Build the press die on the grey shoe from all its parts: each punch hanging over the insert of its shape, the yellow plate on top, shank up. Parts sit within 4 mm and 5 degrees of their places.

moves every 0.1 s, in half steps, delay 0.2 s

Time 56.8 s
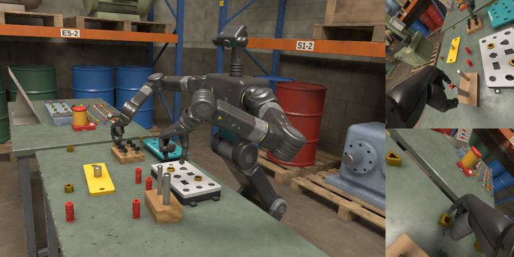C516 R405634661500600500431500572022t515521624i515572626m506543574r490540566l479539559e454558710 L493588490500600500586499449026t515482625i515425625m507457574r490460566l478461559e581569489

Rt500503500i500494500
Rt500504500i500494500
Rt500504500i500498499
Rt499500500i500497499
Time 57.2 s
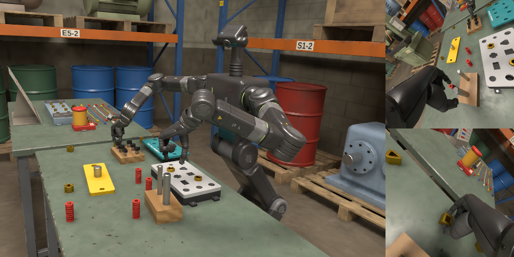C516 R406634661500600500431500572016t515524624i515567626m506543574r490540566l479539559e454558710 L493588490500600500586499449026t515482625i515425625m507457574r490460566l478461559e581569489

Rt500506499i501491498m500500499r500500499
Rt501512497i502485496m500500497r500500497l500500497
R501492502t502518495i503482494
R502466499m500500497r500500497
R504434495498498501500t502518495m500500497r500500497l501501498
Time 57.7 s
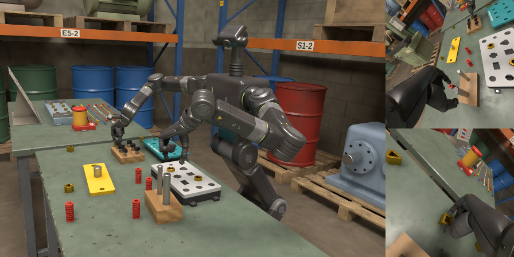C516 R406634661500600500431500572014t515525624i515564625m506544572r490540564l479540558e454558710 L493588490500600500586499449026t515482625i515425625m507457574r490460566l478461559e581569489

R516412487500494500500m500500497l501501498
R530406475500490500500m500500497r500500497l501501498
R548418454500482500500m500500497r500501497l500500498
R565438436500476500500e488478482
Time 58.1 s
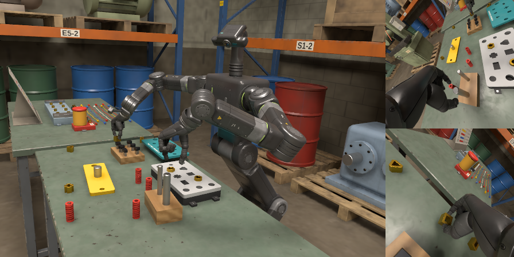C516 R407623660500600500430500571013t515525624i515564625m507544569r490540561l479540555e455555712 L493588490501600500586499449026t515482625i515425625m507457574r490460566l478461559e581569488

R579462419502470499500m500500497r500501497l500500498e478482467
R585480414502468499500e471488454
R590492409499466498500
R591498411499466498500m500501498r500501499l500501499
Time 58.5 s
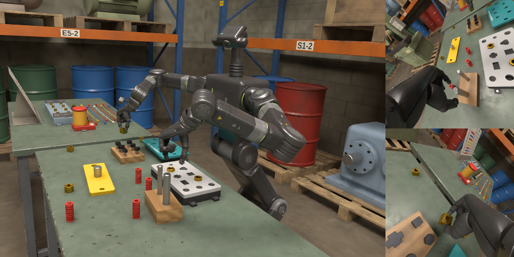C516 R422610645500600500417499556013t515526624i515564625m507544565r490541558l479541552e451550707 L493588490500600500586499449026t515482625i515425625m507457574r490460566l478461559e581570488

R591500411499466498500
R591500411499466498500e467474400
R591498411499466498500r499502499e474446384
R591496411500466500500e483436371
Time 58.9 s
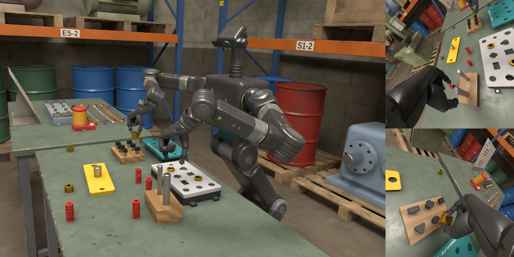C516 R438609628500600500407500537014t515526624i515564625m507545563r490542556l478541551e446550695 L493588490500600500586499449026t515482625i515425625m507457574r490460566l478461559e581570488

R591498411500468500500e494448365
R589498412499468498500e506452367
R588498414499466498500
R588496414499466498500
